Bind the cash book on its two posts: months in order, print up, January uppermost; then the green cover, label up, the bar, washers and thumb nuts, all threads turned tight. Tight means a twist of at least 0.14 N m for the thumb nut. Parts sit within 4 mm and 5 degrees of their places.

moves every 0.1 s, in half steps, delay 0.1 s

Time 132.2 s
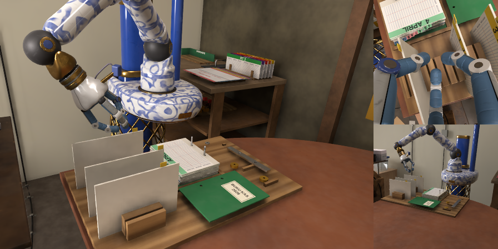C523 R461571418556579524486537408020t500482646i515509647m484509646e458484468

R503492418467452535500
R503494418467454535500
R502494420469454536500
R502494420469454536500
R502494420469452536500
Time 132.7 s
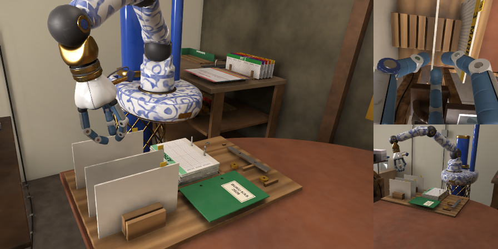C523 R461569397519597515520511403020t500482646i515509647m484509646e469488464

R501500422471454536500
R499506428472458533500
R496522439479468524500
R490538450486480516500
R486544466493492508500
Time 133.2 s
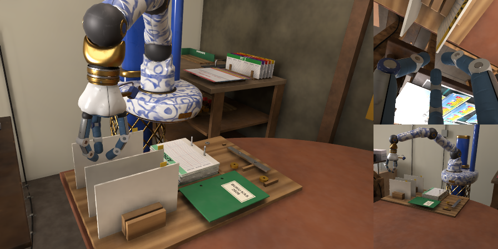C523 R460571378491599495552500415020t500482646i515509647m484509646e477492460

R490536480
R494520492
hold
hold
hold
hold
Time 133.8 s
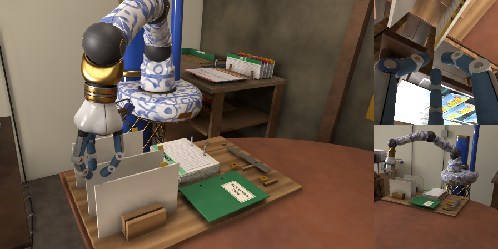C523 R458577374489599492553500415020t500482646i515509647m484509646e477499457

R509518505
R518536510
R516542510
R507538504t500502500i497499500m501499500
R499534502t500504500i495497500m503498500
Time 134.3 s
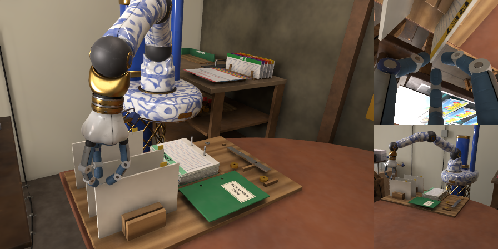C523 R461584375489599492553500415020t500482646i515509647m484509646e479499457

R500528500t500504500
R500518500t500504500i495497499m504498500
R500510500t500504500i495497499m504498500
Rt500504500i496497500m504498500
R500500500t500499500i501500500m504497500
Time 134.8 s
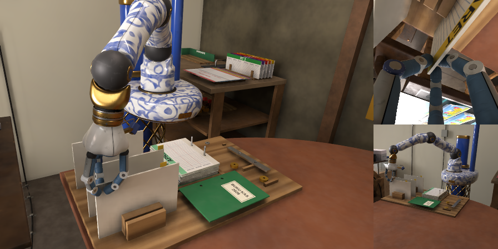C523 R461590375489599492553500415008t500487647i509506646m489507646e479501456

Rt500499500m504497500
Rm504497500
R500498500m505497500
R500492500t500505498i495497498m505497497
R502482501t500513493i485492491m514491489
